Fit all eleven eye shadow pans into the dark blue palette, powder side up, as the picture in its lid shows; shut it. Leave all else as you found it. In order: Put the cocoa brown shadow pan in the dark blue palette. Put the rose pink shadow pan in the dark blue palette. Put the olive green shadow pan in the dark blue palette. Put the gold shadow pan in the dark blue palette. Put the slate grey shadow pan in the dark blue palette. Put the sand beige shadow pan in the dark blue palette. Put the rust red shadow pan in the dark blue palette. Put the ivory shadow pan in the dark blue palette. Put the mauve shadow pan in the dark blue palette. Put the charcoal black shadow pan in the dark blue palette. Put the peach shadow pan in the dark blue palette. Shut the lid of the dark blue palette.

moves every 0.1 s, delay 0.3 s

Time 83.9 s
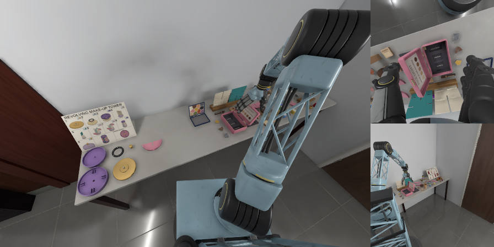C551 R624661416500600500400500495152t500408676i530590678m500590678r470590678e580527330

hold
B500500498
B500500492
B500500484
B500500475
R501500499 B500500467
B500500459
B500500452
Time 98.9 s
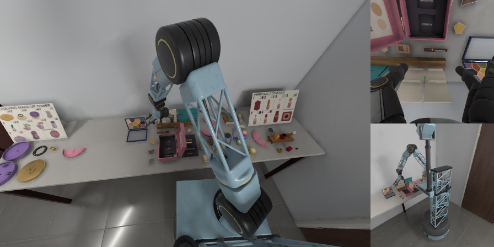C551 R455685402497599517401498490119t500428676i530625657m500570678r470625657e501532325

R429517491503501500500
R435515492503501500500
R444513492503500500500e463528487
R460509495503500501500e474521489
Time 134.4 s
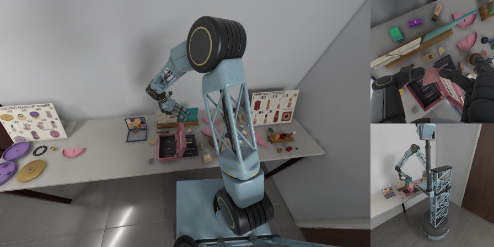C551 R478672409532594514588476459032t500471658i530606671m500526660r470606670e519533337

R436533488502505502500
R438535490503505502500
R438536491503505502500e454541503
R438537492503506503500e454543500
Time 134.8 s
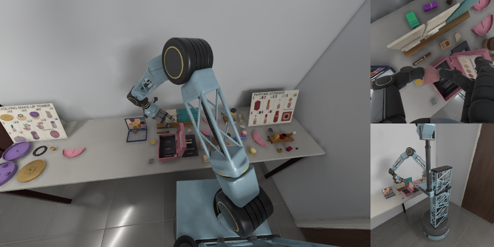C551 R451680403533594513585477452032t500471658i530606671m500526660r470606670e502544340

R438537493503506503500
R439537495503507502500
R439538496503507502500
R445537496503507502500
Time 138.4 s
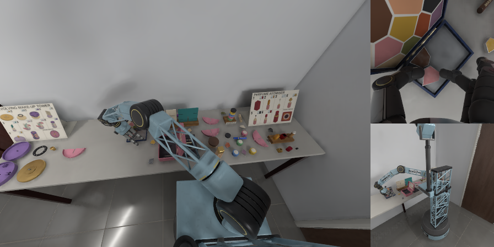C551 R391721397531594512571485431032t500471658i530609669m500526660r470610668e460601343

R500500503
hold
R500500501
hold
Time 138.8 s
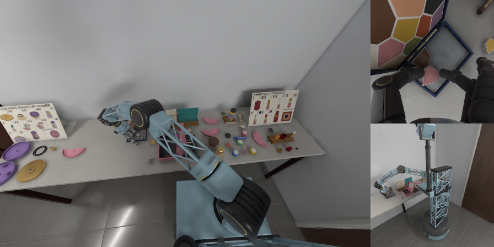C551 R391720398531594512571485431032t500471658i530609669m500526660r470610668e460601343

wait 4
Rt500501499m500498499
Rt500500499m500499500
Rt500499500m500501500
hold
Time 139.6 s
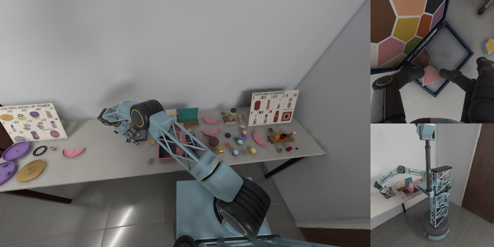C551 R391720399531594512571485431032t500471658i530609669m500526660r470610668e460601343

Rt500498501m500502500
Rt500497500i500504497m500504500r500504497
Rt500494500i500510493m500507500r500509493
Rt500494500i500512491m500507500r500511492
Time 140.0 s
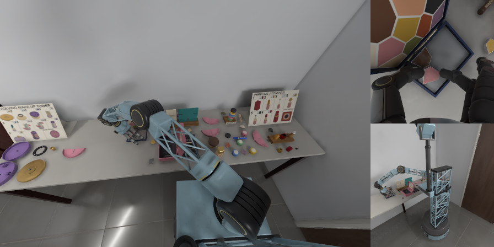C551 R391720399531594512571485431033t500470658i530609669m500527660r470610668e460601343

Ri500510492r500510493
Ri500506495m500502500r500506495
R502498500i500504497r500503497
R504494499r500502498
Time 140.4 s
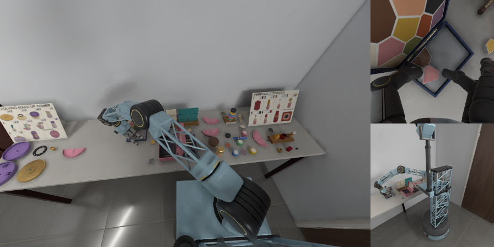C551 R391720399531594512571485431042t500467658i530616664m500532660r470615664e460601343

R511487498500501501500i500501499r500505496
R522479496
R536472496500503502500r500503497e531451511
R546467495500504502500e543445515
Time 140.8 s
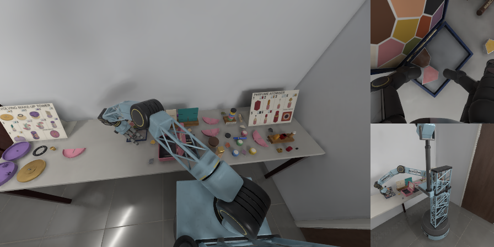C551 R392720398531594512571485431048t500463658i530624657m500535660r470620661e461600343

R554465496500505503500e547442512
R559463496499507503500e549440505
R564462497499509503500
R567462500499510502500
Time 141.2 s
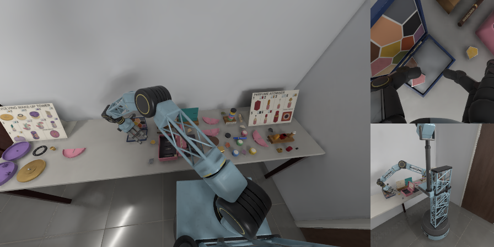C551 R404710397529595511569487429048t500463658i530625657m500535660r470624657e472582347

R568463502499510502500
R568464505499511502500
R569465507499513502500e550458489
R569468511499514502500e548463488
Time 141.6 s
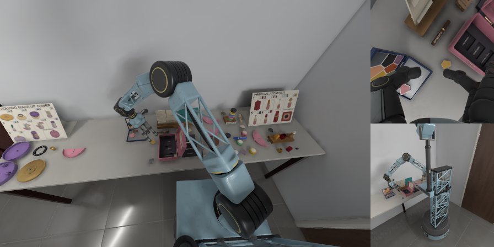C551 R429695395526596509562491422048t500463658i530625657m500535660r470625657e492558347

R569470514499515502500e547468488
R570474518499516503500e546474490
R571477520499516503500
R570481523499516503500
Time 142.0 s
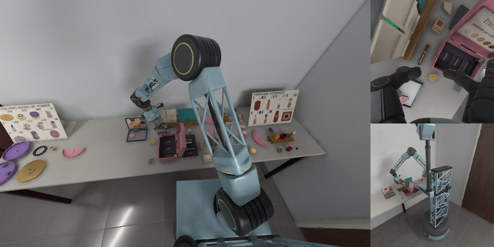C551 R456682398523597505548493413048t500463658i530625657m500535660r470625657e512540343

R570485525500516502500
R570489527500517502500
R570492527500517503500
R571495529500517503500e532498501
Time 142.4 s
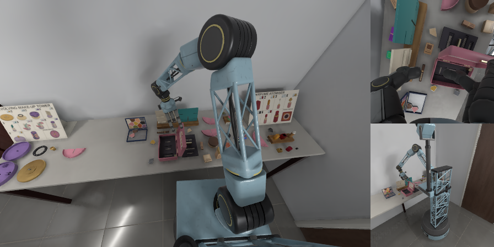C551 R484672405519598500529494404048t500463658i530625657m500535660r470625657e531531339

R571498529501517503500
R570501529501516502500
R570503529502516502500
R570504529502517503500
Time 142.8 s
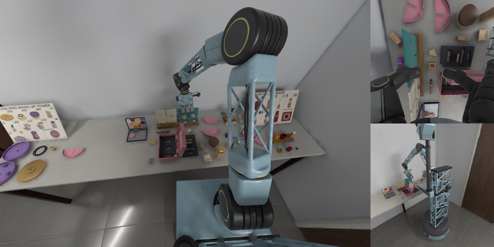C551 R512669416514599496505495400048t500463658i530625657m500535660r470625657e545529338

R569505529502517503500
R569506529502516503500
R570508529502516502500
R570508529502517502500
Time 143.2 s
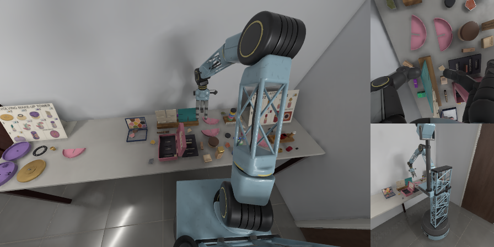C551 R540669427509599495482497402048t500463658i530625657m500535660r470625657e558531341

R569508529503517502500
R569509529503516502500e539524512
R568509528503515502500e543526511
R562509525503514501500e547528508
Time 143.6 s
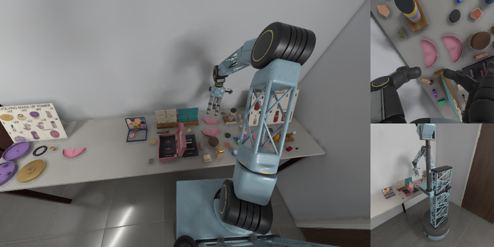C551 R568672438504600495460497408048t500463658i530625657m500535660r470625657e572538347

R550507521503512501500e546527504
R535505515502509500500e538522500
R522502509502506500500e525514499
R509501504e512506499
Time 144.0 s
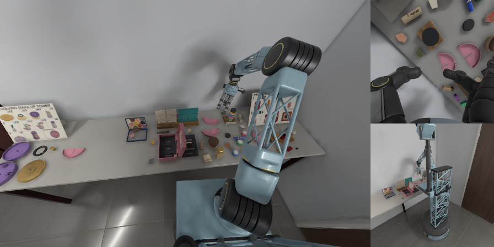C551 R595676449501600498441499419048t500463658i530625657m500535660r470625657e588549351

hold
hold
hold
hold
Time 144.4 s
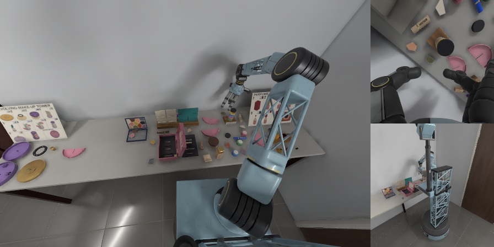C551 R606677454500600500434500425048t500463658i530625657m500535660r470625657e600556351

R496507501500501501500e506506502
R492516503500503502500e513515504
R486532505499505503500e522529509
R482545508499505505500e526541513
R482559512499504506500e522551520
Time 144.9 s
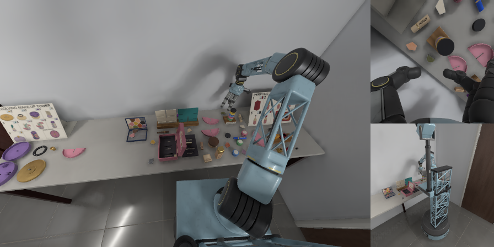C551 R605678454500600500434500425048t500463658i530625657m500535660r470625657e601556351

R486567515499501507500
R493564515499498507500
R500555514499495506500
R504538510500495504500e510543510
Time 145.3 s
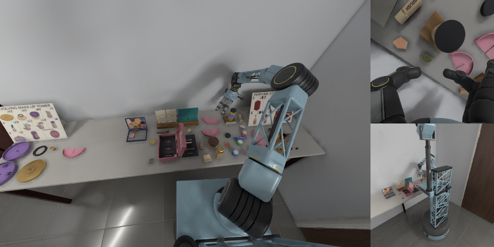C551 R598698458493600498429494430048t500463658i530625657m500535660r470625657e609571357

R504524506500496503500e512532503
R502510502501498501500e510516499
Re504505500
R499500500
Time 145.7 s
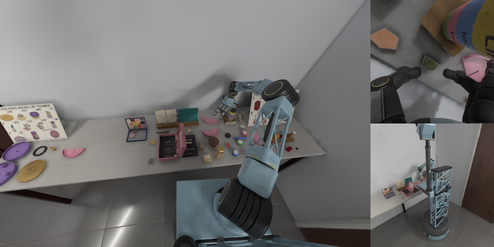C551 R598718463486599496434487426048t500463658i530625657m500535660r470625657e613593364

hold
hold
hold
hold
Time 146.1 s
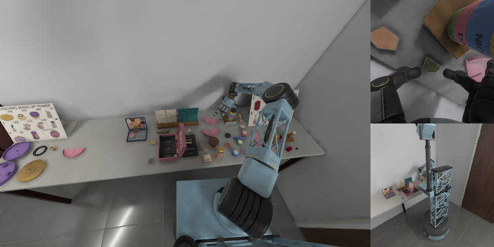C551 R598720463485599496435487425048t500463658i530625657m500535660r470625657e616597364

hold
R500502500
R500504499
R501506499500501500500
R501505498
R501505499
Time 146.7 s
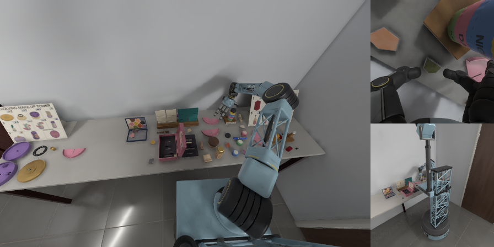C551 R598720463485599496435487425048t500463658i530625657m500535660r470625657e615597364

R501505499
R500504500
R499503500
R498502501
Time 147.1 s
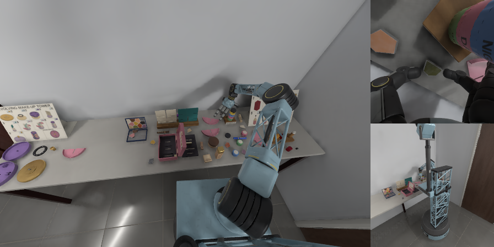C551 R599722463485599496434487426048t500463658i530625657m500535660r470625657e616598364

R499503501
R499502501
R499502501
R498502501
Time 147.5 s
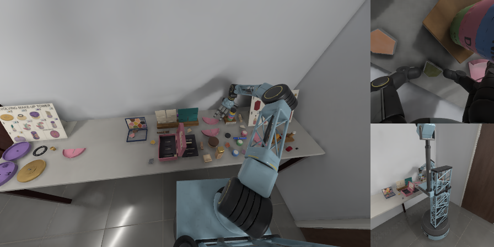C551 R598724463485599496434487426048t500463658i530625657m500535660r470625657e616599365

R499503501
R500500500
hold
hold
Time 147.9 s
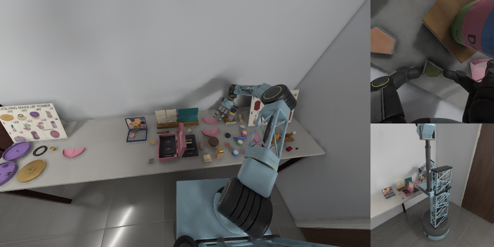C551 R598724463485599497434488426048t500464658i530625657m500535660r470625657e615600365

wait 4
Rt500499501
hold
hold
Rt500503500m500496500
Rt500504500m500495500
Rm500495500
Rm500500499
Rt500503499i500499501m500497499r500499501
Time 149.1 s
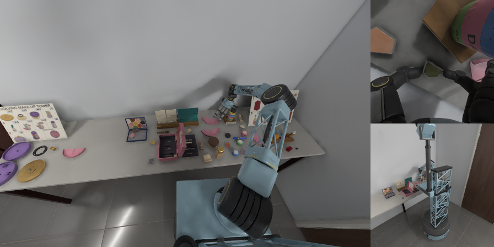C551 R598724463485599497434488426047t500464658i530625657m500534660r470625657e615600365

Rt500504498i500493506m500495498r500493506
R500498499
R500494499t500503499i500492506m500496499r500492506
R500485500i500492506r500492506
R499475499i500492506r500492506
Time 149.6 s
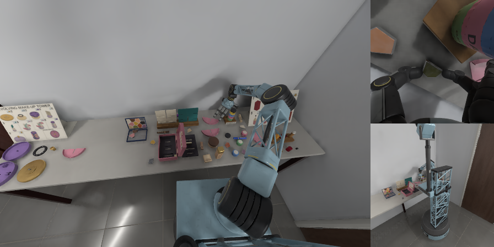C551 R598724463485599496434487426041t500467658i530623658m500531660r470623658e615600365

R494468495i500492505r500492505
R487464488500501500500e508474486
R476463479i500496502r500495503e509468482
R466464470499502501500i500497502
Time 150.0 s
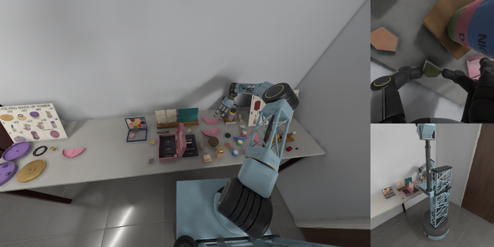C551 R598719463485599497434487426041t500467657i530613666m500532660r470613666e616596364

R456466463499502501500
R451468458499502501500
R449469456499502500500
R448469456499503501500
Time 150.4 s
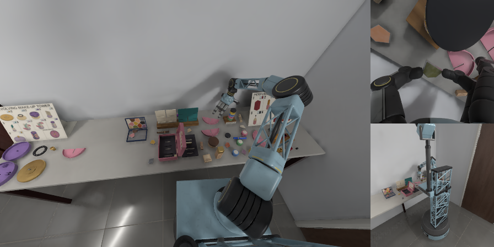C551 R589705456485599497433488427041t500467657i530607670m500532660r470606670e618583357

R446469457499504501500
R446469458498504501500
R444470460498505501500
R442471463498506501500e481470486
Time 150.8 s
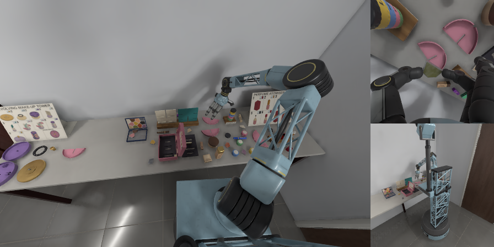C551 R569692439485599498430488429041t500467657i530605671m500532660r470606671e613563349

R439472468499506501500e481476489
R437473473499505500500e475479494
R433477478498504500500e467482500
R430482483498503500500e473493508
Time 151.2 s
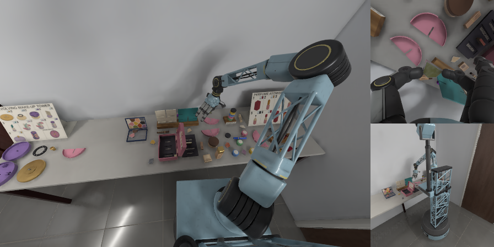C551 R547680423484599498425487435041t500468657i530605671m500532660r470606671e604547341

R429488487499502501500e473501515
R429495490e467504519
R427500491500501500500e458503520
R427507489
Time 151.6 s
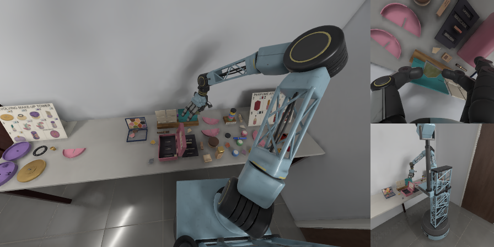C551 R521671414485599498421487440041t500468657i530605671m500532660r470606671e593540341

R429513487501501500500
R431518485501501500500
R432523483501501500500
R434527483
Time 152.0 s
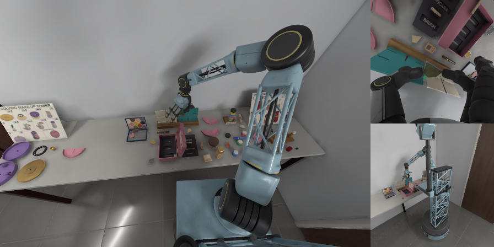C551 R492671410485599498420487441041t500468657i530605671m500532660r470606671e577541348

R436530484501499501500
R436532484501498501500
R436533485501497500500
R436533486501497500500
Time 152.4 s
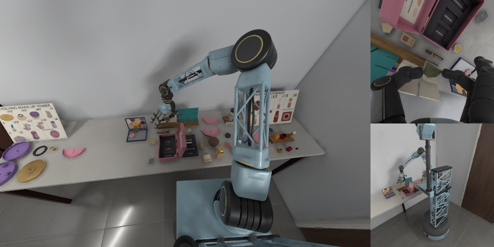C551 R464680403486599498419487442041t500468657i530605671m500532660r470606671e556546356

R436534487501496501500
R436534488501496501500
R437535488501496501500
R437535488501496501500
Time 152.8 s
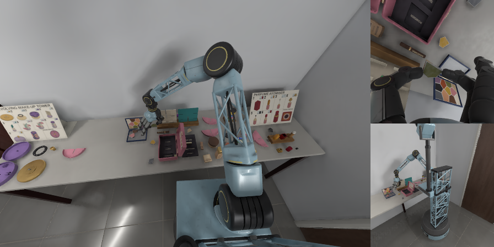C551 R438693397486599498421488440041t500468657i530605671m500532660r470606671e534557363

R444534490501497501500
R452531492501497501500
R466525495
R480518497t500502500m500495498
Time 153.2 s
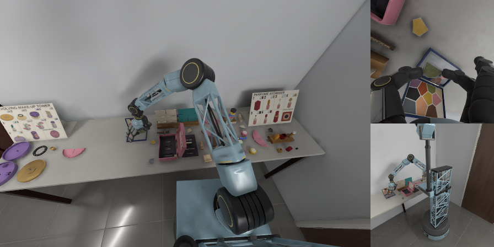C551 R412707392486599498425488435041t500468657i530605671m500532660r470606671e512572367

R492509500501499501500
R498503500
R500500501500500501500
hold
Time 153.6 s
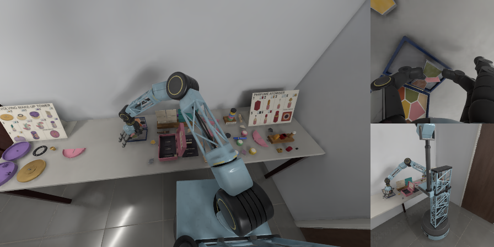C551 R397717389486599498427488433041t500468658i530605671m500532660r470606671e499584366

R501499501500500501500
hold
hold
R500500500
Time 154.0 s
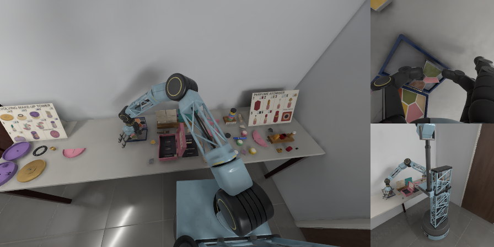C551 R396718390485599498427488433041t500467658i530605671m500532660r470606671e498585366

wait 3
R501500499500499500500
R501501498499498500500
R501502497499498501500
hold
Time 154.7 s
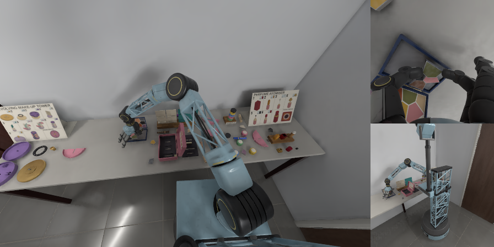C551 R396718390484599498427487433041t500467658i530605671m500532660r470606671e499585367

R501501499
R500503500
R500505500
R500506500
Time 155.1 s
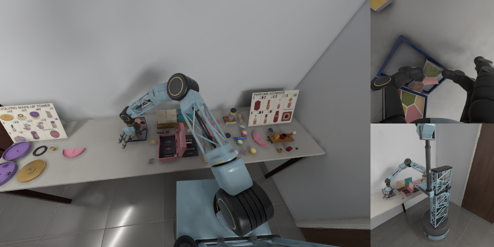C551 R396719389484599497429486431041t500467658i530605671m500532660r470606671e500585367

R500506500
R501506500
R501506500
R500504500
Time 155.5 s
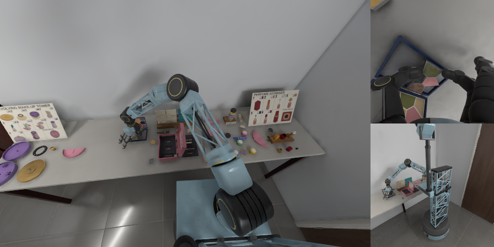C551 R396721389484599497429486431041t500467658i530605671m500532660r470606671e499586367

R500503500
R500502500
R500499500
hold
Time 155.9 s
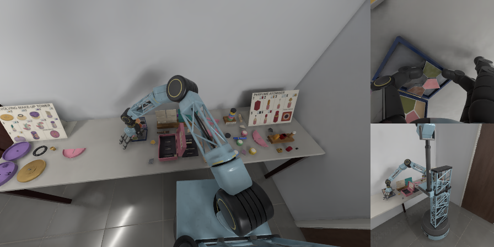C551 R396723389484599497429486431041t500467658i530605671m500531660r470606671e499588368

hold
R501500500
hold
hold
hold
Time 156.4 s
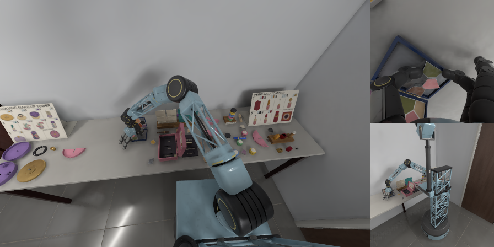C551 R396723389484599497429486431041t500467658i530605671m500531660r470606671e499588368

R500499499
hold
R498499499
R498499498
R498499498
hold
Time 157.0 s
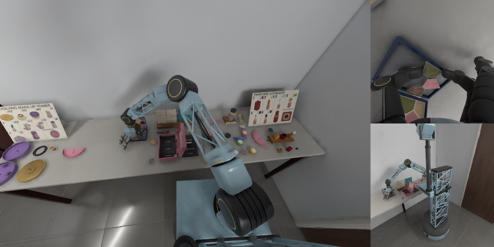C551 R396723389484599497429486431041t500467658i530605671m500531660r470606671e499588368

hold
R500500500
hold
hold
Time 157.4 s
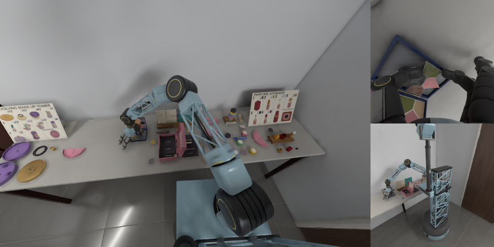C551 R395723388484599497429486431041t500467658i530605671m500531660r470606671e498588368

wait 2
Rt500501500m500498499
Rt500499500m500499500
Rm500501500
Rt500499500
Rt500499500m500502500
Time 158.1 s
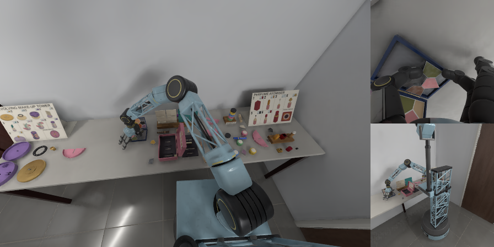C551 R395723388484599497429486431041t500467658i530605671m500531660r470606671e498588368

Rt500498500m500502500
Rt500497500i500505497r500504497
Ri500512492r500511492
Ri500515490m500501500r500514490
